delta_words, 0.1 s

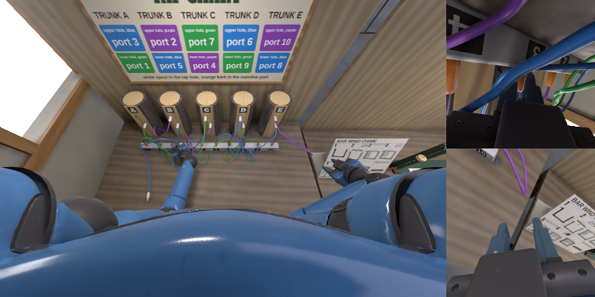R 462 602 239, 9 80 59, 71 -47 53, 37. L -308 823 468, -59 39 70, -76 1 -65, 14. Base. Head 0 62. Camera 1739, 0 88 47, 100 0 0

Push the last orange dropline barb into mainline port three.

R left 1 away 3 tipaway 0 L left 1 down 12 away 1 tipnear 1 tipright 1 close 14 B500500500
